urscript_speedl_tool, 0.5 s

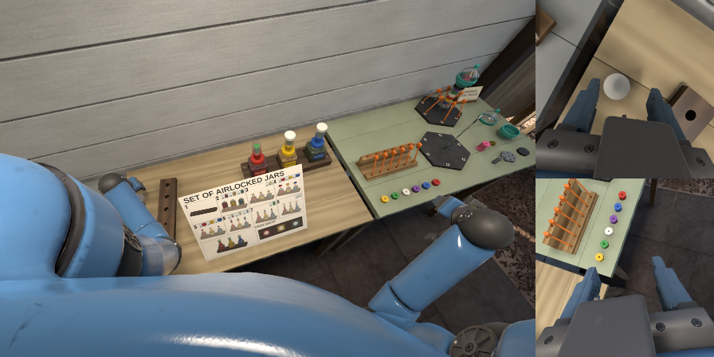R 515 570 235, 46 74 48, 71 1 -70, 68. L -559 817 416, -27 90 34, 78 0 62, 62. Base. Camera 887, 0 86 51, 100 0 0

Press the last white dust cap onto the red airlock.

speedl(in_tool([0.000, 0.000, 0.000, 0.00, 0.00, 0.00]), a=5) # right
rq_move(70) # right
speedl(in_tool([0.003, -0.018, 0.013, 0.01, 0.00, -0.03]), a=5) # left
rq_move(88) # left
set_base([0.000, 0.000, 0.000])
